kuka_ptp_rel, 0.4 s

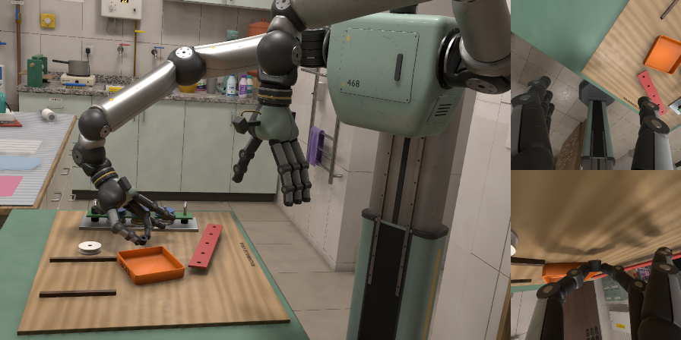R joints 77 36 -119 43 -60 62 -87, 555 -306 44, -22 66 -72, -97 -21 11, 15, tips 0 -18 145, 23 91 139, 0 14 146, -23 91 139. L joints 117 15 -118 95 -68 24 -101, 542 63 262, 0 0 -100, 0 -100 0, 126, tips 0 76 145, 23 -74 147, 0 -74 147, -23 -74 147. Torso joints 873. Base. Camera 1247 709 527, -70 -67 -24, -71 70 9

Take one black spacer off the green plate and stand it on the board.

R: PTP_REL {A1 -0.14, A2 -0.03, A3 -0.08, A4 -0.09, A5 0.19, A6 0.06, A7 0.04}
R: GRIP(0.0)
L: PTP_REL {A1 -0.03, A2 -0.05, A3 -0.03, A4 -0.11, A5 0.00, A6 0.03, A7 -0.06}
